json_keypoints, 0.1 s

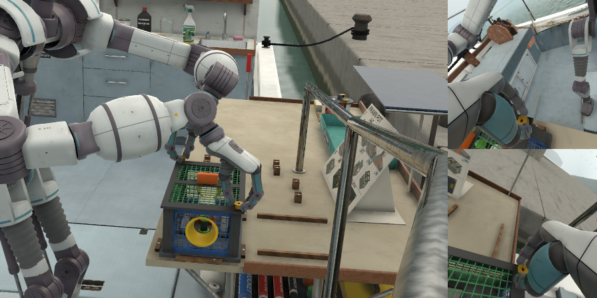R 751 -307 1048, -1 1 -100, 100 -6 -1, 17, tips 21 40 153, 30 77 155, 6 77 154. L 515 -49 1049, 0 0 -100, 61 79 0, 15, tips 23 -41 152, 30 -77 154, 5 -76 154. Base. Camera 1020 -1632 1659, -22 92 -33, 97 25 6
{"right": {"points": [751.8, -308.2, 1168.3, 732.9, -306.1, 1048.4, 769.4, -308.3, 1048.2], "thumb": [21.2, 39.9, 152.7], "index": [30.3, 77.1, 154.6], "middle": [6.0, 76.6, 153.9]}, "left": {"points": [514.3, -48.3, 1169.5, 525.7, -34.8, 1049.5, 504.1, -62.9, 1049.5], "thumb": [23.2, -40.7, 152.4], "index": [30.2, -77.0, 154.2], "middle": [5.4, -76.1, 154.1]}, "base": [0.0, 0.0, 0.000]}

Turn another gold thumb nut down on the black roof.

{"right": {"points": [754.1, -307.7, 1168.2, 744.7, -301.5, 1048.3, 762.9, -312.9, 1048.2], "thumb": [22.7, 48.9, 150.3], "index": [29.8, 70.5, 152.6], "middle": [5.7, 73.8, 152.7]}, "left": {"points": [516.4, -49.9, 1169.6, 526.5, -45.6, 1049.6, 507.4, -53.9, 1049.5], "thumb": [22.3, -51.1, 149.5], "index": [29.9, -68.9, 151.6], "middle": [5.7, -72.4, 152.7]}, "base": [-0.1, -0.1, 0.000]}
